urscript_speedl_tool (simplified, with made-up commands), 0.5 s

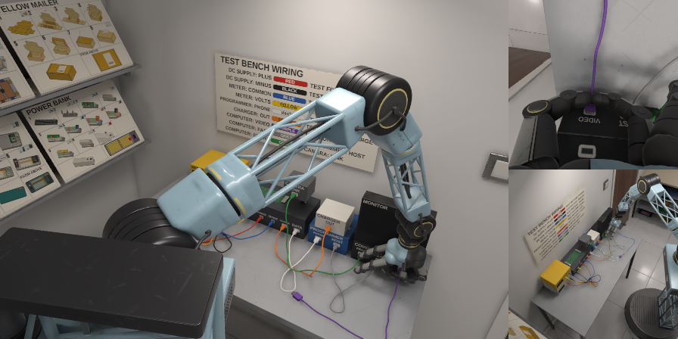R 480 940 899, 9 98 16, -91 1 42, 0, tips 0 -14 158, 30 125 156, 0 7 160, -30 126 155. Base. Camera 975, 1 52 86, 100 -2 0

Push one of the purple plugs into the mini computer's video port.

speedl(in_tool([-0.006, 0.001, -0.001, -0.03, 0.01, -0.01]), a=5)
rq_move(255)
set_thumb([0.000, 0.000, 0.000])
set_index([0.000, 0.000, 0.000])
set_middle([0.000, 0.000, 0.000])
set_ring([0.000, 0.000, 0.000])
set_base([0.000, 0.000, 0.000])
